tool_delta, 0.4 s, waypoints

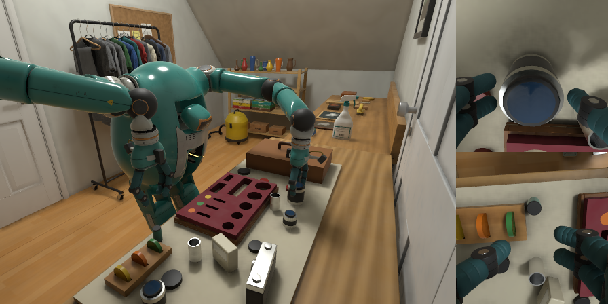R -197 343 562, -1 100 0, 51 1 86, 39, tips 0 -28 145, 12 28 147, -12 28 147. L 228 437 760, 0 100 0, -50 0 -87, 65, tips 0 41 145, 12 -40 147, -12 -40 147. Base. Camera 508, -1 37 93, 100 2 0

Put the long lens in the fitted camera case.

R500500500500500500501t500500500i500500500m500500500 L500500501500500500487t500492500i500507500m500507500 B500500500
